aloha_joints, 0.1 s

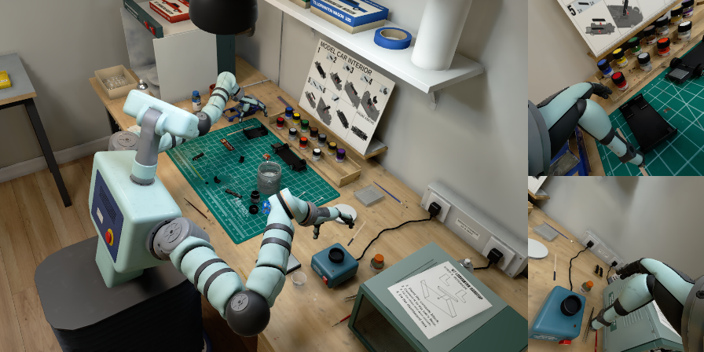R joints 139 117 -101 136 86 -87 96, 503 -379 1000, 30 -10 -95, 89 -32 32, 81, tips 13 -10 103, 18 89 104, 3 90 105. L joints 98 27 88 41 3 -104 -14, 734 402 838, -4 -31 -95, -99 14 0, 81, tips 12 21 98, 18 -100 98, 4 -101 99. Torso joints 109. Base. Camera -113 -933 1889, 43 62 -66, 84 -54 3
[1.705, 0.464, 1.540, 0.724, 0.045, -1.807, -0.250, 1.00, 0.012, 0.021, 0.098, 0.018, -0.100, 0.098, 0.004, -0.101, 0.099, 2.428, 2.048, -1.770, 2.367, 1.502, -1.512, 1.671, 1.00, 0.013, -0.010, 0.103, 0.018, 0.089, 0.104, 0.003, 0.090, 0.105, 0.109, 0.000, 0.000, 0.000]

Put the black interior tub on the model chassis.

[1.702, 0.369, 1.552, 0.859, 0.053, -1.842, -0.253, 1.00, 0.012, 0.021, 0.097, 0.018, -0.100, 0.098, 0.004, -0.100, 0.099, 2.428, 2.048, -1.771, 2.367, 1.502, -1.511, 1.670, 1.00, 0.013, -0.010, 0.103, 0.018, 0.089, 0.104, 0.003, 0.090, 0.105, 0.109, 0.000, 0.000, 0.000]
